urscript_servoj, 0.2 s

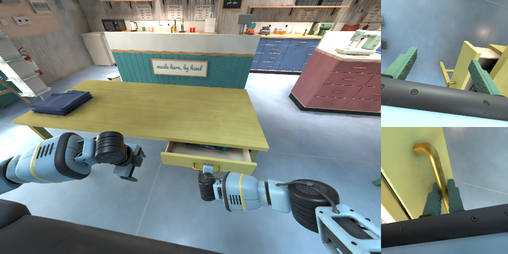R joints 79 11 -109 80 5 -67 17, 541 -27 706, 75 0 -66, -66 1 -75, 12. L joints 72 62 -66 129 56 -85 -27, 413 270 878, 25 0 -97, 97 -1 25, 90. Torso joints 448. Base. Head 9 43. Camera 170 12 1368, 72 11 -68, 15 -99 0
servoj([1.3713, 0.1917, -1.8954, 1.3962, 0.0797, -1.1714, 0.2980]) # right
rq_move(226) # right
servoj([1.2580, 1.0813, -1.1537, 2.2554, 0.9788, -1.4847, -0.4708]) # left
rq_move(46) # left
set_torso([0.448])
set_base([0.000, 0.000, 0.0000])
set_head([0.1485, 0.7491])

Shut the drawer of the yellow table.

servoj([1.3786, 0.1539, -1.8866, 1.2751, 0.0525, -1.1067, 0.3030]) # right
rq_move(235) # right
servoj([1.2558, 1.0793, -1.1555, 2.2498, 0.9779, -1.4818, -0.4735]) # left
